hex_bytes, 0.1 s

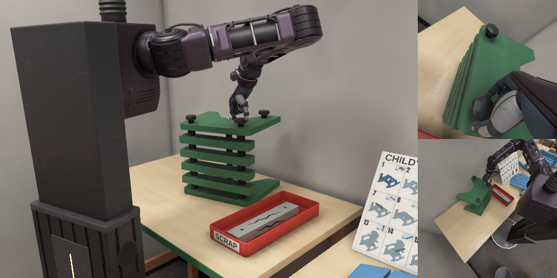R 97 245 1162, 15 96 -22, -53 26 81, 28, tips 12 11 104, 13 67 106, 6 36 62, -8 34 55, -18 33 50. Base. Camera 1290, -1 26 97, 100 4 0

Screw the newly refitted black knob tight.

8087FD804803744547A85800800800800800800800800800800800800800800800800800800
